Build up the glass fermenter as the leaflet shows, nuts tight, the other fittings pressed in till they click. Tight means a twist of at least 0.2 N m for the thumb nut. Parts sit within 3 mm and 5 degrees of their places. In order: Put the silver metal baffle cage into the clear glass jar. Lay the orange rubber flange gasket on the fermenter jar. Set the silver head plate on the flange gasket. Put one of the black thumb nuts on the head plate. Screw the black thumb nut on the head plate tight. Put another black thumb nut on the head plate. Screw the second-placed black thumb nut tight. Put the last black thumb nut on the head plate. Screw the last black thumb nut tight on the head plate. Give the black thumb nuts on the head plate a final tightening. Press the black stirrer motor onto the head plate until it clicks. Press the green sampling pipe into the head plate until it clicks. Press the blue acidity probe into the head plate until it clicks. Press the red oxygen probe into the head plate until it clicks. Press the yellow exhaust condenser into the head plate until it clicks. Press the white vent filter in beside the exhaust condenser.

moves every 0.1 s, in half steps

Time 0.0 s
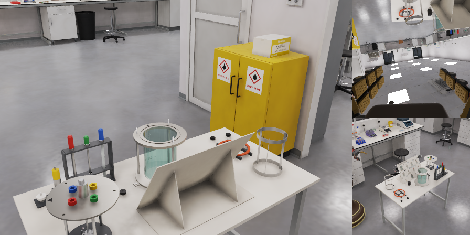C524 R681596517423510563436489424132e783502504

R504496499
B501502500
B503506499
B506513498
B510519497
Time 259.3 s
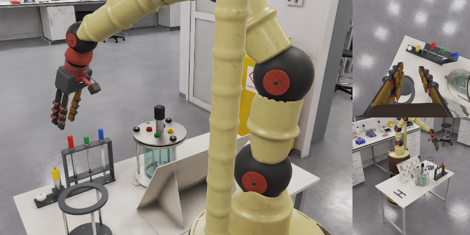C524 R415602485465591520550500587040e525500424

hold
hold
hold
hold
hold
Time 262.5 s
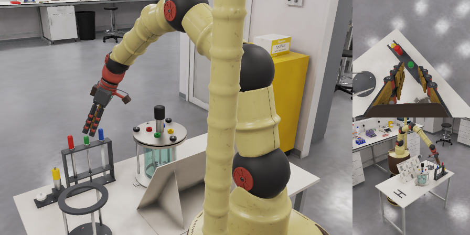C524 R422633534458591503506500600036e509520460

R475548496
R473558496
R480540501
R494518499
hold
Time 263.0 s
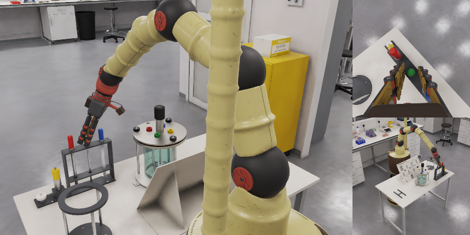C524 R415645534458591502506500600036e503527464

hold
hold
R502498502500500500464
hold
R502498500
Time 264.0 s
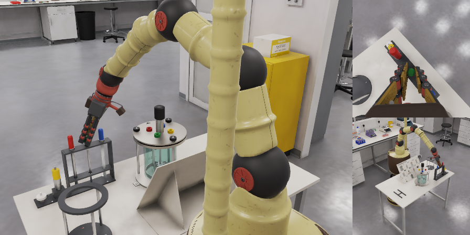C524 R416645534458591502506500600018e503527464

hold
hold
R504458499
R502420500
R504390499
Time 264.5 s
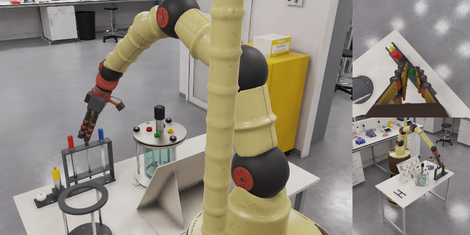C524 R415640534457590503506500600018e505523462

R504388499
R502384502
R500384502
R500384502
R504382501498502500500
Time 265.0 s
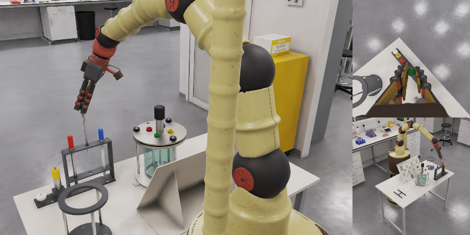C524 R416611534458591503506500600018e510514456

R519386503498510498500
R537396506497522494500
R560420507496536490500
R576444508494546489500
R584464509494552491500
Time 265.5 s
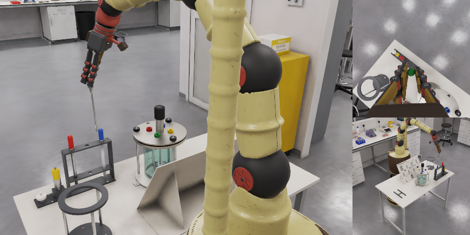C524 R427585535464593509530502595018e518506448

R585474511496552490500
R585482511498552490500
R585484511501554492500
R584486509501554494500
R584486509503554495500
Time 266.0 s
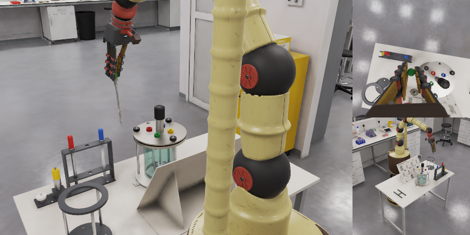C524 R448580537477595522571501571018e527500439

R586486509504554497500
R587488511506554499500
R585492511508554499500
R584498509508554501500
R582512509509552503500
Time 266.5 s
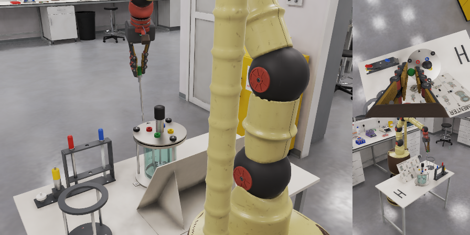C524 R468578540489593534594499534018e535497431

R578528508511548502500
R557542505509534503500
R533546503506520501500
R514530502
R504510499500502500500
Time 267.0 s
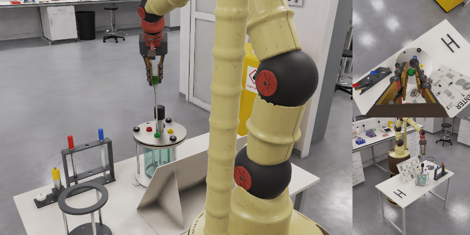C524 R482587541499591542600500503018e538497428

hold
hold
hold
hold
R504500497
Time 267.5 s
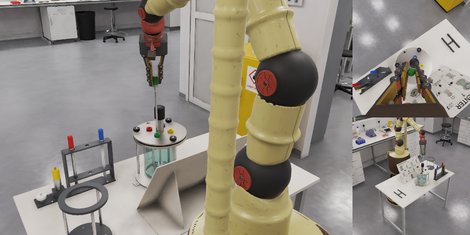C524 R482588541499591542600500503018e538497428

R506504497
R507506495500500502500
R507506495
R507506495500500502500
R506508497500500502500
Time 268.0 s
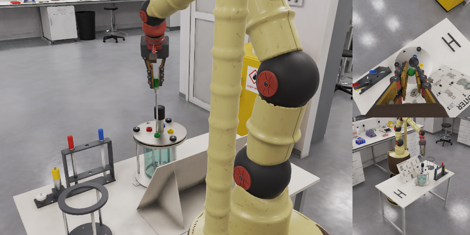C524 R483590540498591542600501503018e539497427

R506510497
R504510497
R504508497
R502506498
R502506500
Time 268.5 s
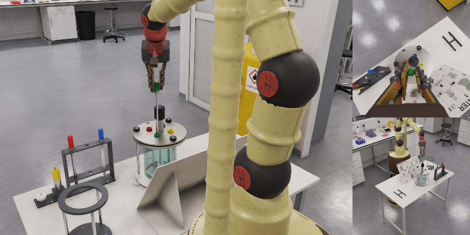C524 R483593540497591542600502503018e539498427

R502506500
hold
hold
hold
hold
R504532499
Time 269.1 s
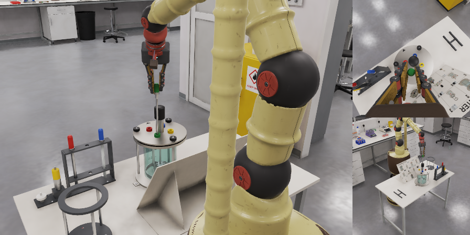C524 R483594540497591542600502503018e538498428

R504566499500500502500
R504590499
R502590500
R504592497
R503588495
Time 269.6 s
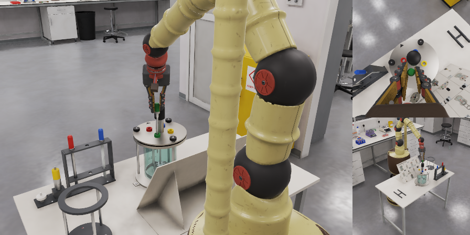C524 R483616541497591542600502503018e534502435

R503576495
R504562497
R504534499
R502510500
R502496498
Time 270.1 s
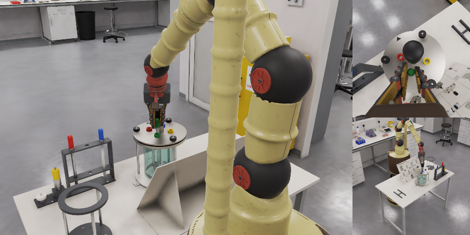C524 R483630541496591542600502503018e531506440

hold
hold
R502502500
R502506500
R502510500
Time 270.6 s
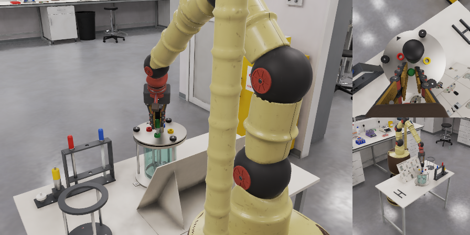C524 R483631541497591542600502503018e531506440

R502508500
R502508498
R504508497
R504510499
R504510499
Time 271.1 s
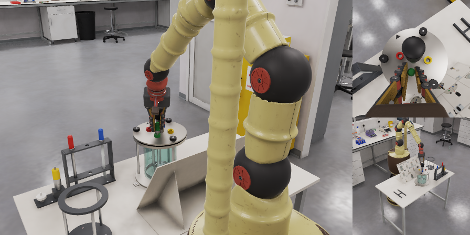C524 R483634541496591542600503503018e530508442

R504510499
R502508500
R504508499
R504512499
R504518499
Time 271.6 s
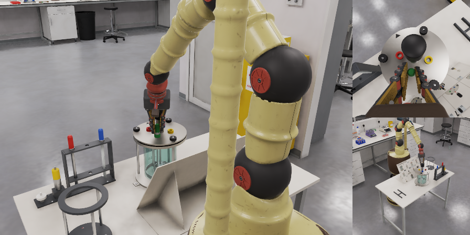C524 R483636541496590543600503503018e529508442

R504522499
R504524499
R502498502500500500500
R504498501498500500500
hold
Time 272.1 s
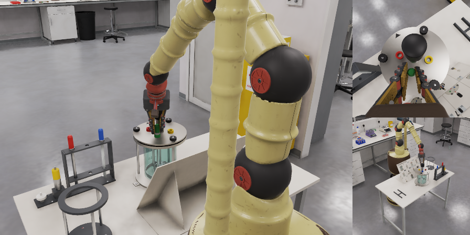C524 R483636541497591542600502503018e529508443

hold
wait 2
R504494499
R504494499500500500500
R504492499
hold
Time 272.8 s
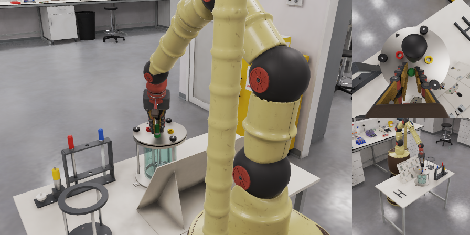C524 R483636541497591542600502503018e529508442

hold
R504496497
hold
hold
hold
R502496500
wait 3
R502496500500500500511
hold
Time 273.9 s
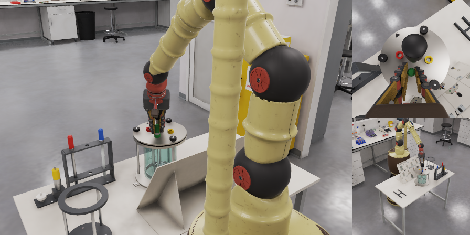C524 R483636541497591542600502503018e529508443

hold
hold
R504498497
hold
hold
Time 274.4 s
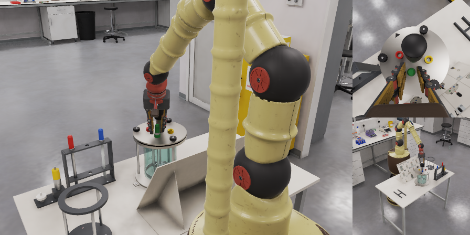C524 R483636540497591542600502503029e529508442

hold
R504462485500500500507
R502430471500498500500
R483424470497482492500
R460448480490466485500
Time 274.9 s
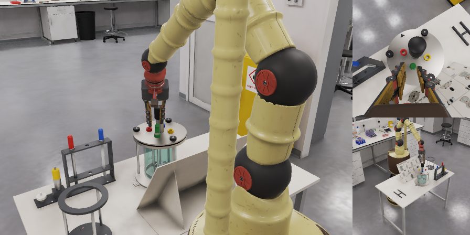C524 R481624535496591541599499512031e532504436

R443472497487456480500
R438492506487452480500
R438498508487450482500
R440496505485450484500
R442496505486452486500
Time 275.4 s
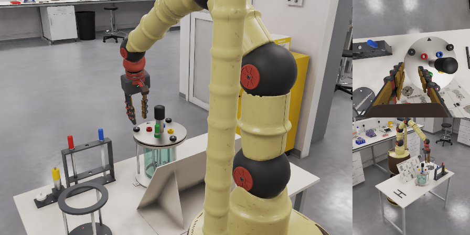C524 R464622537498596528583486553036e523506444

R442500507488452488500
R441500509488450490500
R441500509486450490500
R440500507486450490500
R440500507487450492500
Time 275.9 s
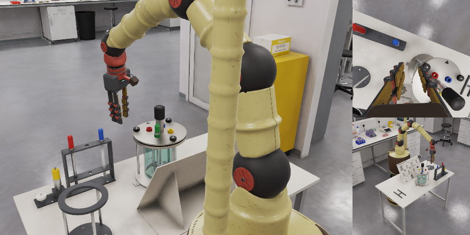C524 R447623539500599515549487586036e512512455

R440498507487450494500
R443500509487448496500
R442504507488448498500
R444512507488450498500
R450526506488458498500
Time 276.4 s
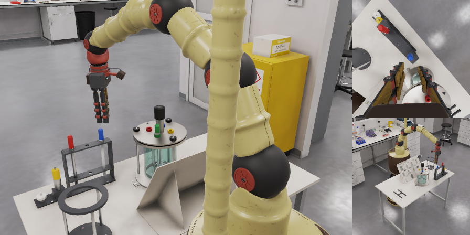C524 R431625542500600503505497600036e500523464

R462534506490466500500
R480526503
R496506501500494502500
hold
hold
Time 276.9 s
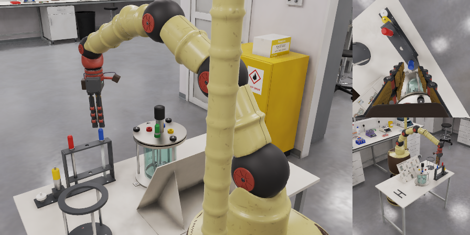C524 R427630542501600500493500600036e495528469

hold
hold
R502498502
hold
R504496499
hold
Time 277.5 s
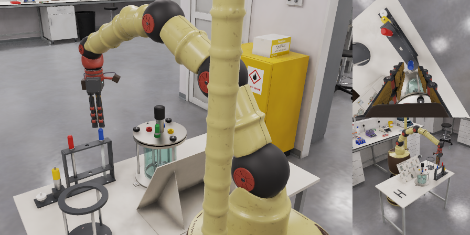C524 R427630543500600500493500600036e495529469

hold
R506528497
R508556497500498502500
R507564495
R504544499
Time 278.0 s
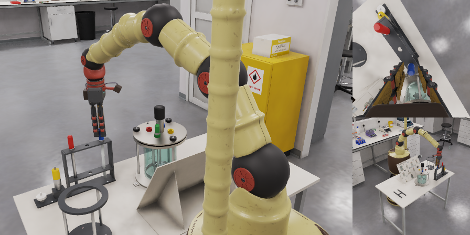C524 R427641542500600500493500600036e494532470

R504522497
hold
hold
hold
hold
hold
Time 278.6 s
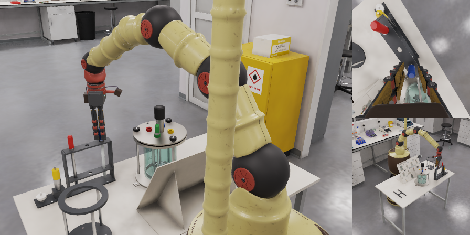C524 R428643542500600500493500600036e493532471

hold
R504494499
hold
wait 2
R502496500500500500464
hold
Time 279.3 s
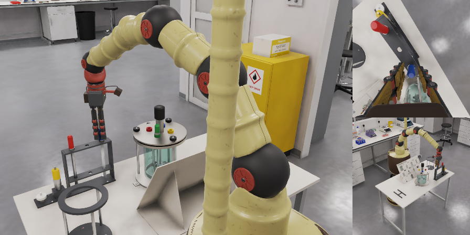C524 R428642542500600500493500600036e493532471

hold
hold
hold
hold
hold
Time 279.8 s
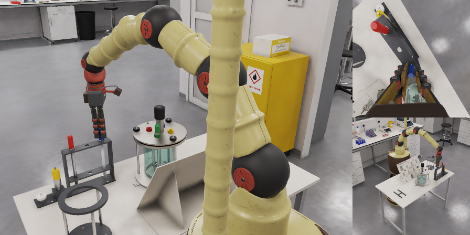C524 R427642542500600500493500600017e493532471

hold
hold
hold
R504462499
R504424499
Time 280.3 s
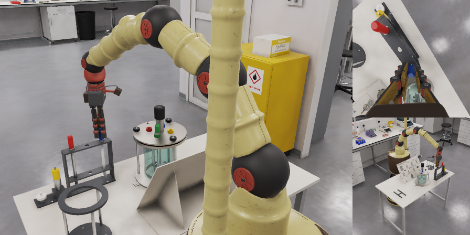C524 R428641542500600500493500600017e494532470

R502392500
R504388499
R502384500
R500386502
R502388502
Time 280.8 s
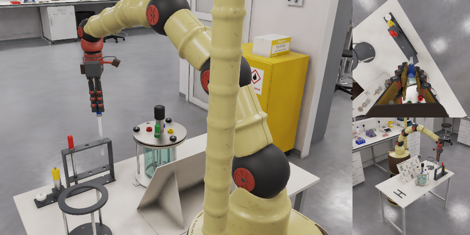C524 R428612542500600500493500600017e498523466

R502386502
R502384500
R506388501498498500500
R530410509498480500500
R554434520500462500500
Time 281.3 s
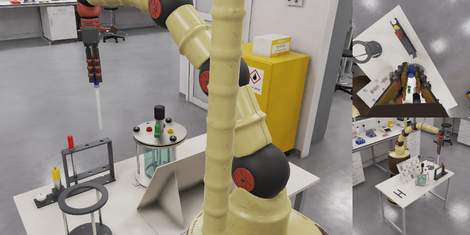C524 R429584543500600500487500599017e500519465

R569452524500452500500
R570460523500448500500
R570464523500448500500
R570464523500448500500
R570466523500448500500
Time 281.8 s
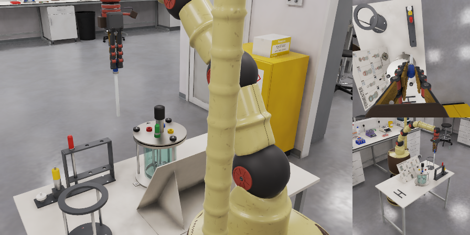C524 R447574549500600500444500583017e510514464

R570466523500448500500
R570466523498448500500
R570466523498448500500
R571466525500448500500
R570466523500448500500
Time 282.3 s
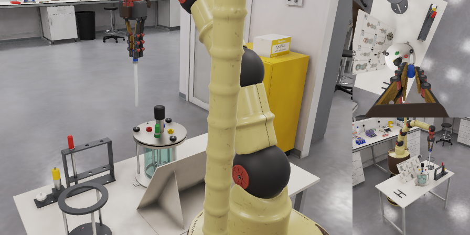C524 R465566555500600499412500548017e518511466

R570464523500448502500
R570466523500448500500
R570472523500448500500
R566488522500450500500
R549530515500462500500
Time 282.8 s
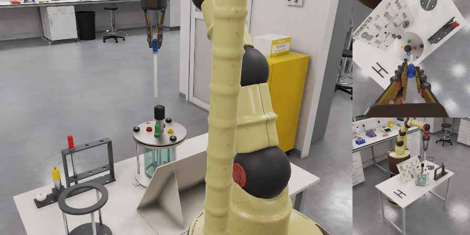C524 R483559562499600499400499502017e525510468

R532572507502476500500
R514596500502488500500
R505592495
R501578494
R499558496
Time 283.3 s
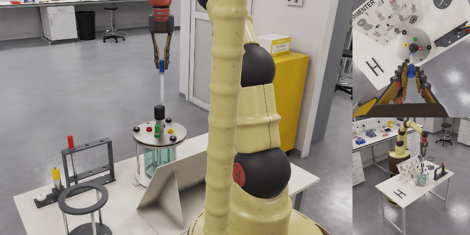C524 R487582563500600500400500491017e527509466

R501530496500500500500
hold
R502494498
hold
hold
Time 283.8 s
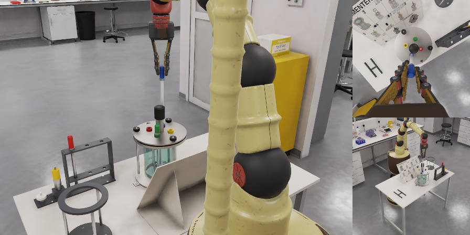C524 R487586563500600500400500491017e527510466

R499502496
R499506496502500500500
R499508494
R501506494504500499500
R501508496
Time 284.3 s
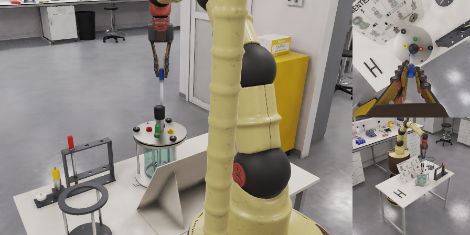C524 R487588563500600501400500491017e527509465

R502508498
R500510498
R500510498
R502508498
R502506498
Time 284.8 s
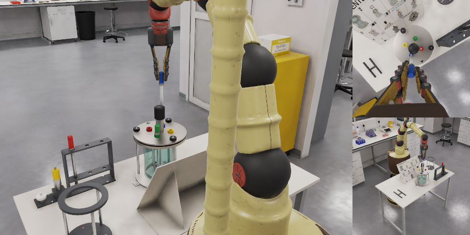C524 R487591563501600502400501491017e527510465

hold
hold
R502496498
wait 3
R501496496
R499496494
hold
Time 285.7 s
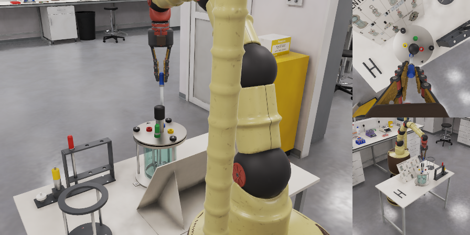C524 R487592563500600502400501491017e527510465

hold
R502496498
hold
R502512498
R502534498
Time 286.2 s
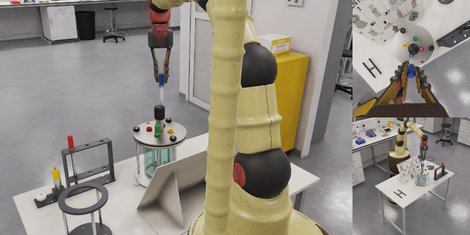C524 R487594562500600502400501491017e527510465

R502554498
R502558498
R502558498
R502556498
R502556498
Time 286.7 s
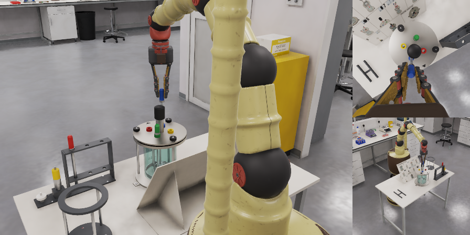C524 R487609563500600502400500491017e526513468

R502558498
R502566498
R502578500498500500500
R502572500
R502568500
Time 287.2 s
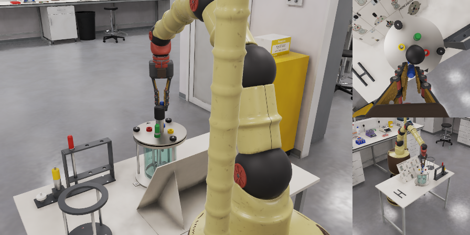C524 R487622563500600502400500490017e524517472

R502554500
R502532500
R502514500
hold
hold
R502508500
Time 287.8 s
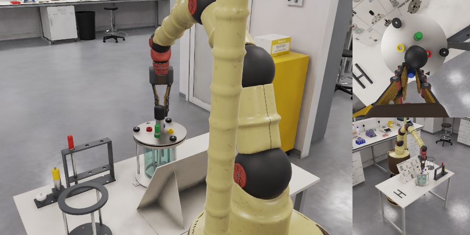C524 R487628563500600501400500490017e524519473

R502514500
R502518500
R502518500
R502518500
R502518502
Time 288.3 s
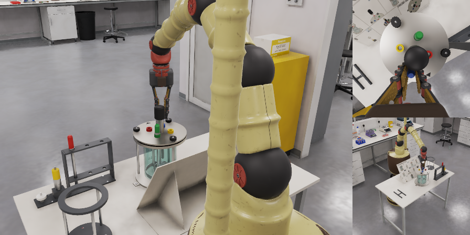C524 R487631563500600501400500490017e523519474

R502518502
R502518502
R502518502
R502518502
R502518502
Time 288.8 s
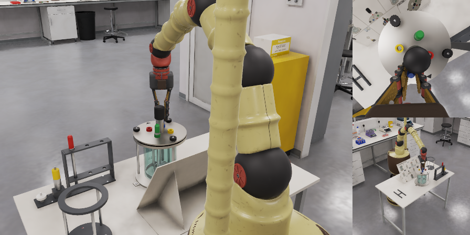C524 R487633563500600501400500490017e523521475

R502522502
R502498500500500500500
hold
hold
hold
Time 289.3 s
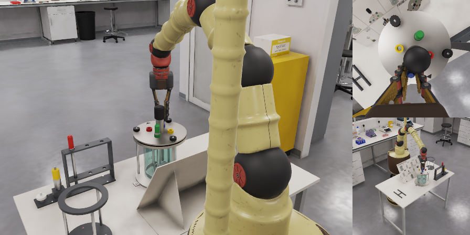C524 R487633563500600501400500490017e523520475

hold
hold
R502494502502500500500
R502492502
hold
hold
R502496498500500500500
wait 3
R502496498500500500512
hold
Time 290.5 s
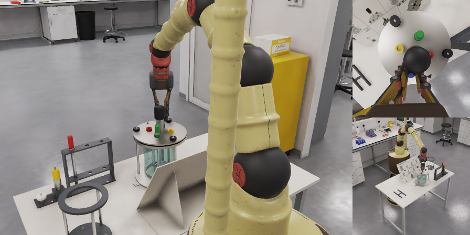C524 R487633563500600501400500490017e523520474

hold
hold
hold
hold
hold
hold
